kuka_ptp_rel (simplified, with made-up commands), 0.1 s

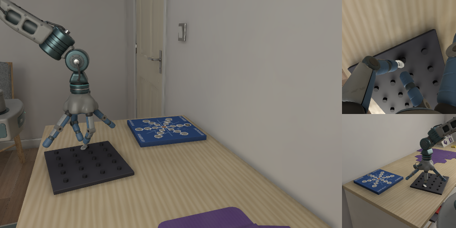R joints 121 -113 32 100 1 48 54, 377 -202 54, 0 -1 -100, 45 -89 0, 13, tips 0 -17 158, 124 0 138, 0 16 158, -124 0 138. Torso joints 548. Base. Camera 321 -1077 403, 38 88 -29, 92 -39 3

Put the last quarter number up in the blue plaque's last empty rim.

PTP_REL {A1 -0.27, A2 0.21, A3 0.74, A4 -0.04, A5 0.00, A6 -0.65, A7 0.07}
GRIP(13.4)
